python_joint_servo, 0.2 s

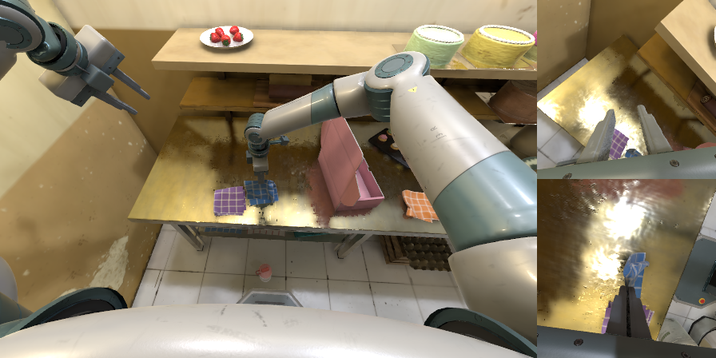R joints 91 2 -122 85 94 -58 -17, 580 58 120, 0 0 -100, -99 -15 0, 2. L joints 71 63 -41 131 -106 104 109, 562 362 469, 54 1 -84, 67 -60 43, 40. Torso joints 869. Base. Head 3 54. Camera 130 7 763, 58 3 -81, 5 -100 0
right.servo_j([1.592, 0.029, -2.126, 1.481, 1.640, -1.019, -0.291])
right.gripper.move(0.002)
left.servo_j([1.240, 1.108, -0.724, 2.286, -1.857, 1.810, 1.901])
left.gripper.move(0.040)
torso.move(0.869)
base.move(0.000, 0.000, 0.000)
head.move(0.050, 0.948)

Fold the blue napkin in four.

right.servo_j([1.629, 0.063, -2.119, 1.595, 1.627, -1.019, -0.221])
right.gripper.move(0.000)
left.servo_j([1.242, 1.107, -0.723, 2.285, -1.855, 1.812, 1.901])
